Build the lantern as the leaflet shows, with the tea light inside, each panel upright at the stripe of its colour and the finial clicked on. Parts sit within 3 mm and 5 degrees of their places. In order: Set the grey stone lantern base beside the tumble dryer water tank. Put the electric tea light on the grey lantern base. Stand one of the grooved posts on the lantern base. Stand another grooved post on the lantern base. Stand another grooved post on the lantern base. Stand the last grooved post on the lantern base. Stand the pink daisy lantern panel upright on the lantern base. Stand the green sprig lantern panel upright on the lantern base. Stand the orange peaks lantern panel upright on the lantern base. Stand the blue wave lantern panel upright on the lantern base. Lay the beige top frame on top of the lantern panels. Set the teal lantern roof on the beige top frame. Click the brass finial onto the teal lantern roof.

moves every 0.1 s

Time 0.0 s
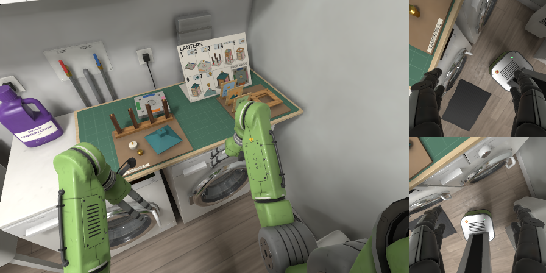C549 R526650349490599510600510499126t518426647i518574647m482574647r482426647e544616272 L441650316508599514578502438126t518574647i518426647m482426647r482574647e449621238

R500499499 L500499499
B502499499
B509498495
B518495490
B527492485
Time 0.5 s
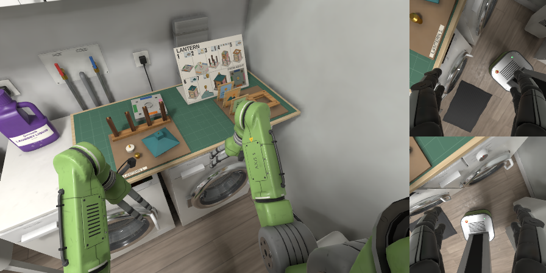C548 R527649350490599511600510499126t518426647i518574647m482574647r482426647e544616273 L441650317508599515578503438126t518574647i518426647m482426647r482574647e449621239

B535490481
B542488477
B548486474
B552484472
B556483470
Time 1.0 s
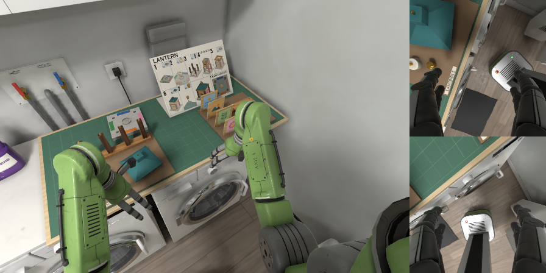C549 R527650350490599510600510499126t518426647i518574647m482574647r482426647e544615270 L441650316508599514578502438126t518574647i518426647m482426647r482574647e449621235

B557483468
B557482468
B556483469
B554484470
L501499498 B550485472
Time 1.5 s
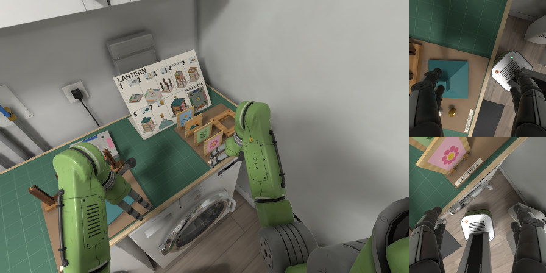C549 R526650349490599510599510499126t518426647i518574647m482574647r482426647e543615269 L441650315508599514578502438126t518574647i518426647m482426647r482574647e449621234

B545486476
B539489479
B531491483
B522494487
B514496492
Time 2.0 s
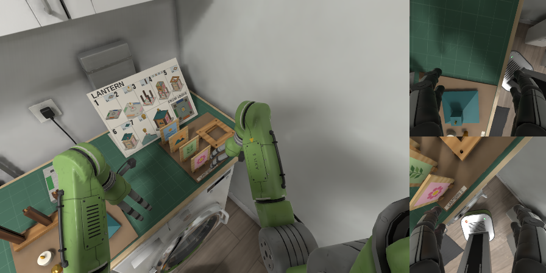C549 R526650348490599510599510499126t518426647i518574647m482574647r482426647e544615269 L441650314508599514578502438126t518574647i518426647m482426647r482574647e449620235

hold
hold
hold
hold
hold
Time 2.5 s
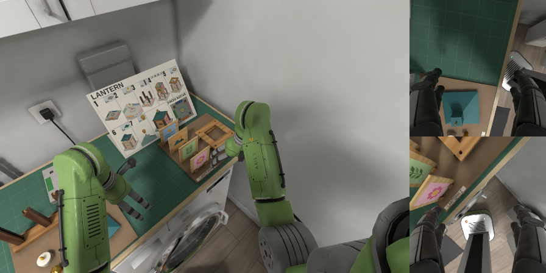C549 R526650350490599510600510499126t518426647i518574647m482574647r482426647e544615273 L441650316508599514578502438126t518574647i518426647m482426647r482574647e449621239

hold
hold
hold
hold
hold
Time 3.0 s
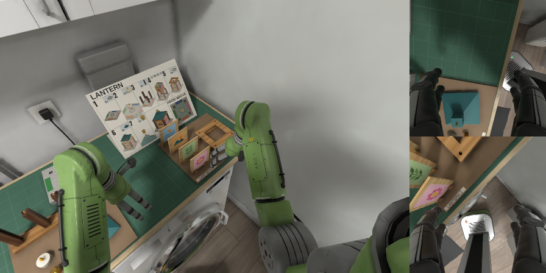C549 R526650349490599510600510499126t518426647i518574647m482574647r482426647e544615272 L441650316508599514578502438126t518574647i518426647m482426647r482574647e449621238

hold
hold
hold
hold
hold
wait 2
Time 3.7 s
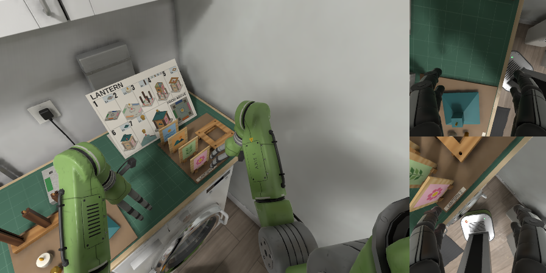C549 R526650349490599510600510499126t518426647i518574647m482574647r482426647e544615272 L441650316508599514578502438126t518574647i518426647m482426647r482574647e449621238

hold
R500499499t500503500i500497500m500497500r500503500 L499500506t500497500i500504500m500504500r500496500
R500498499t500509500i500491500m500491500r500509500 L497500513500499500500t500491500i500509500m500509500r500491500
Rt500512500i500488500m500488500r500512500 L494499521500497500500t500488500i500512500m500512500r500488500
Rt500510500i500489500m500489500r500511500 L491499529499495501500t500490500i500511500m500511500r500489500
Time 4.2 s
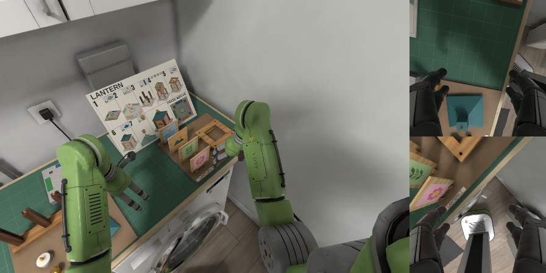C549 R526649349490599510600510499110t518437647i518563647m482563647r482437647e544615272 L439650323508599514580502440110t518563647i518437647m482437647r482563647e448621244

Rt500507500i500489500m500489500r500511500 L487500537499492501500t500493500i500511500m500511500r500489500
Rt500505500i500489500m500489500r500511500 L482500543499489501500t500494500i500511500m500511500r500489500
Rt500505500i500489500m500489500r500511500 L476500544498487501500t500495500i500511500m500511500r500489500
Rt500506500i500489500m500489500r500511500 L470500543498486501500t500494500i500511500m500511500r500489500
R500499499t500507500i500489500m500489500r500511500 L463501537499485502500t500493500i500511495m500511495r500489495
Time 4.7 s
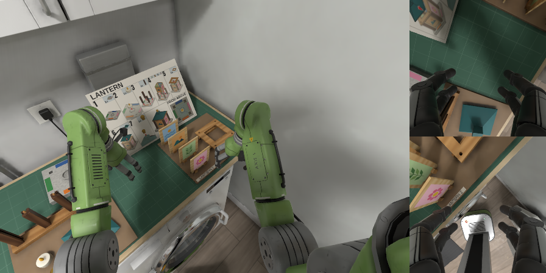C549 R526650349490599510600510499084t518446647i518547647m482547647r482453647e544615271 L426651345504599509591500459084t518554647i518453647m482453647r482547647e442618267

Rt500508500i500489500m500489500r500511500 L457501531499485502500t500492500i500511491m500511491r500489491
Rt500509500i500489500m500489500r500511500 L452502522499486501500t500491499i500512485m500512485r500488485
Rt500509500i500488500m500488500r500512500 L449502515499486501500t500491495i500507490m500507490r500493490
Rt500509500i500488500m500488500r500512500 L447503506499486501500t500491491i500504493m500504493r500496493
Rt500509500i500494500m500494500r500506500 L447503500498486501500t500491489i500502497m500502497r500498497
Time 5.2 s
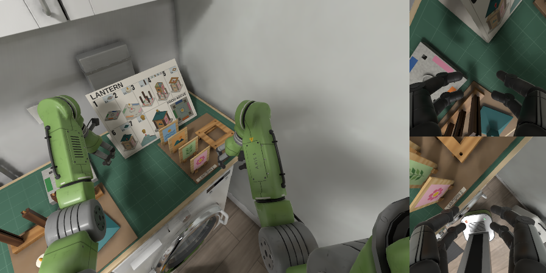C549 R526649349490599510600510499054t518460647i518530647m482530647r482470647e544615271 L400653354501600505599500484055t518539640i518468632m482468632r482532632e430617284

Rt500512499i500494499m500494499r500506499 L454503497498488501500t500490491i500501500m500501500r500499500
Rt500512499 L462502496499490501500t500491499i500508497m500508497r500492497
Rt500503499i500492498m500492498r500507498 L466502496499491501500t500503503i500501499m500501499r500499499
Rt500501500i500499500m500499500r500501500 L473501497499493501500t500502499
Rt500504501i500500501m500500501r500500501 L483499496500495501500t500500494r500503501
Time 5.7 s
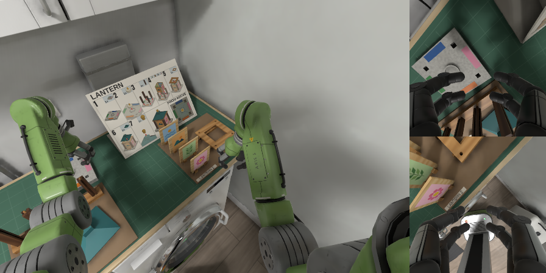C549 R527649349490599510600510499038t518470646i518524646m482524646r482476646e544615271 L382654353500600502600500500047t518534636i518470630m482470630r482530630e418618289

Rt500510498i500489497m500489497r500511497 L493498495t500497495i500498501m500498501r500502501
Rt500501500i500501500m500501500r500500501 Lt500498497
Rt500500501
Ri500506502m500506502r500494502
Rt500501500r500497500
hold
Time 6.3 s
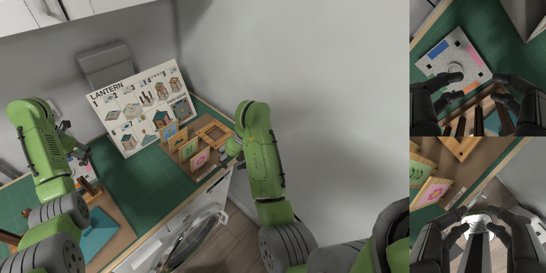C549 R526649349490599510600510499034t518475647i518525647m482525647r482475647e544615271 L381654353500600503600500502045t518531631i518469631m482469631r482531631e417619288

hold
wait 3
L501498498
R502499498 L501497498
hold
L502498498
